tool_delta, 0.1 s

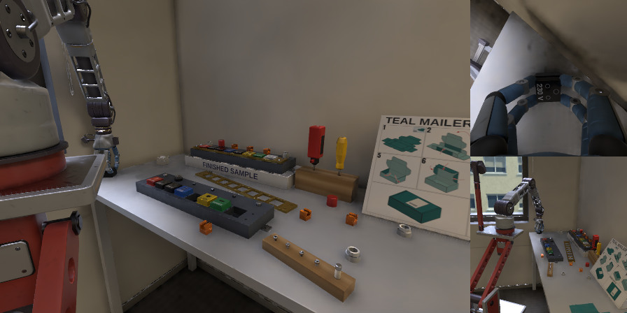R -540 289 929, -3 100 2, -6 -2 100, 34, tips 18 -26 146, 18 24 145, -18 25 145, -18 -25 146. Camera 324, 0 25 97, 100 1 0

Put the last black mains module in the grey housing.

R499501498500500500484t500542476i500446461m500445461r500555460
